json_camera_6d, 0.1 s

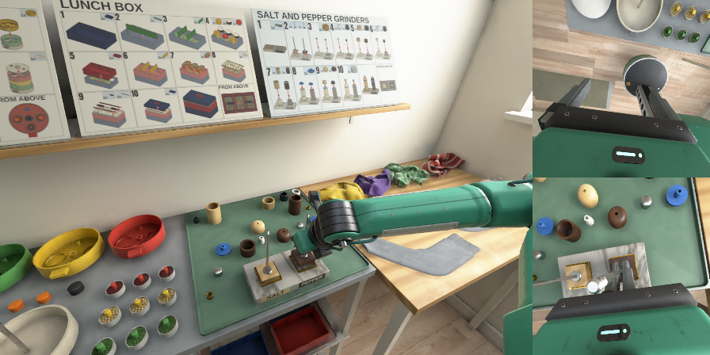R 104 197 615, -19 52 83, 93 -18 32, 6. L -460 186 141, 0 87 50, 93 -19 32, 110. Base. Head -22 30. Camera 568, 0 -86 -50
{"right": {"position": [0.104, 0.197, 0.615], "rotation": [-0.322, -0.833, 0.450, 0.928, -0.184, 0.323], "gripper": 0.006}, "left": {"position": [-0.460, 0.186, 0.141], "rotation": [-0.374, -0.463, 0.803, 0.927, -0.188, 0.324], "gripper": 0.110}, "base": [0.000, 0.000, 0.000], "head": [-0.382, 0.524]}

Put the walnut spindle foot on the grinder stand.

{"right": {"position": [0.104, 0.205, 0.621], "rotation": [-0.322, -0.833, 0.450, 0.928, -0.184, 0.323], "gripper": 0.000}, "left": {"position": [-0.460, 0.186, 0.141], "rotation": [-0.374, -0.463, 0.803, 0.927, -0.188, 0.324], "gripper": 0.110}, "base": [0.000, 0.000, 0.000], "head": [-0.382, 0.525]}
